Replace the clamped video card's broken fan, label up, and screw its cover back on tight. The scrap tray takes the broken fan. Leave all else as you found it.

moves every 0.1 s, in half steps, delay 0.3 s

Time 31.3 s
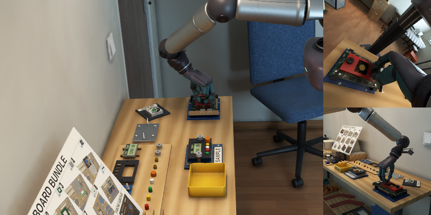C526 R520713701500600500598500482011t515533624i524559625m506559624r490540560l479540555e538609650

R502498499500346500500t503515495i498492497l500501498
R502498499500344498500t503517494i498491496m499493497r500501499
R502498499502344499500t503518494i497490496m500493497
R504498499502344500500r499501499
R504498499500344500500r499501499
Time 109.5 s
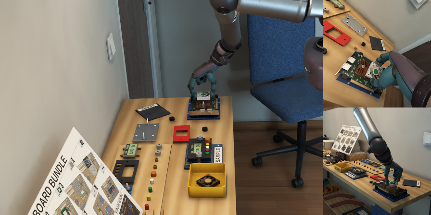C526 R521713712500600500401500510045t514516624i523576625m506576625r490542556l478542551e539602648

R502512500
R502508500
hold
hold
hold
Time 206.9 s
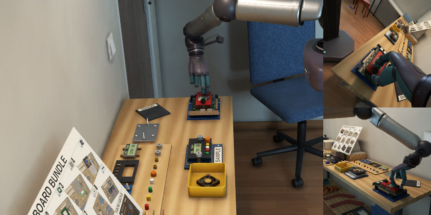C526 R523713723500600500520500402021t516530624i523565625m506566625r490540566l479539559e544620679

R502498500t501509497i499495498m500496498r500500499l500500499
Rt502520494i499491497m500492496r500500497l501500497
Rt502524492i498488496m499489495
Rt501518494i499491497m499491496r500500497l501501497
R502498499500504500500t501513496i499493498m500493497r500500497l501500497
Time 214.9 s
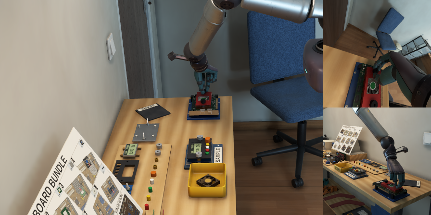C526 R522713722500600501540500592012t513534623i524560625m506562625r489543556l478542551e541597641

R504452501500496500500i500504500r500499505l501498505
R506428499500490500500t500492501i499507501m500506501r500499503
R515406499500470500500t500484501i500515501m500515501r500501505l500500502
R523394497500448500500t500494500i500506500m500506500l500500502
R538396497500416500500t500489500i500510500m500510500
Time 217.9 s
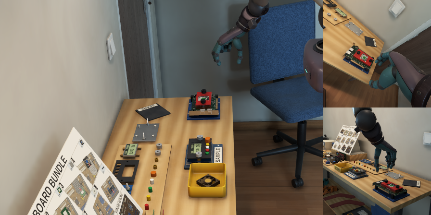C526 R547684720500600500400500509060t515509624i524584625m506584625r490540566l478539559e575557675

done
